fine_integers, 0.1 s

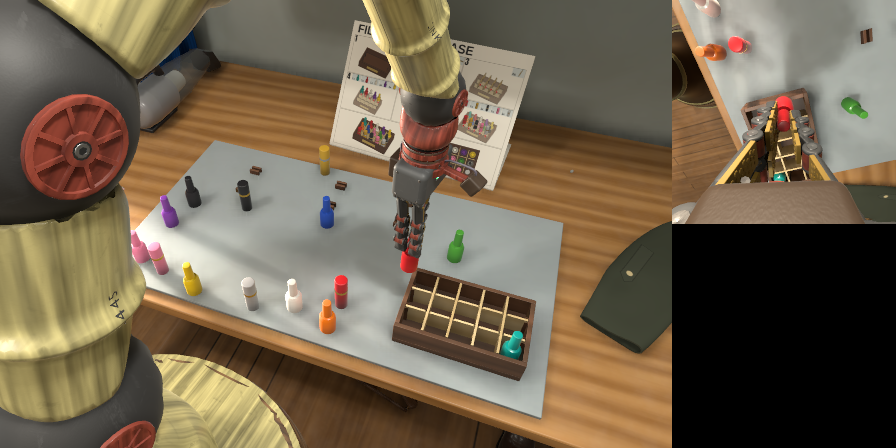R 548 -90 181, 1 0 -100, 99 -12 0, 14. Base. Camera -22 -247 820, 61 32 -72, 45 -89 -1
54844,-9005,18085,23509,20828,95,1424,0,0,0

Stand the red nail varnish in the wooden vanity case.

53379,-14463,18030,22767,21635,-53,0,11,-2,1
